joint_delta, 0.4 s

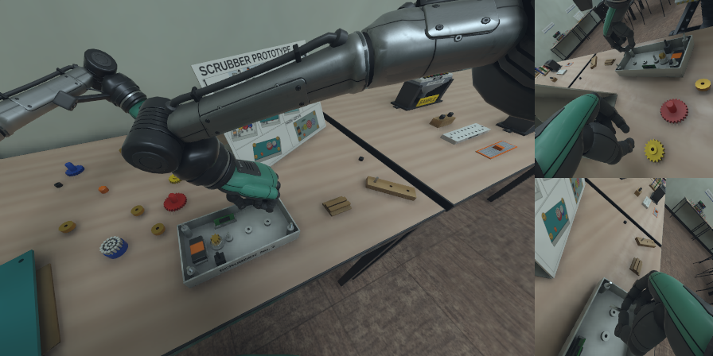R joints 137 1 -109 99 102 -104 158, 458 23 72, -1 0 -100, 37 -93 -1, 0, tips 18 38 106, 19 54 108, 7 44 64, -10 42 58, -22 41 52. L joints 106 43 -79 58 125 -97 -86, 609 242 75, -8 -7 -99, 26 96 -9, 1, tips 15 -35 124, 16 -59 125, 6 -43 74, -10 -40 66, -21 -39 59. Torso joints 92. Base. Head 0 26. Camera 243 0 372, 69 0 -72, 0 -100 0

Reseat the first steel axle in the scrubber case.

R533493483498528518489500t501503498i501497497m500500500r499500501l501499500 L502501501502500499501499t500500500i500500500m500500499r500500500l500500500 T499 B500500500
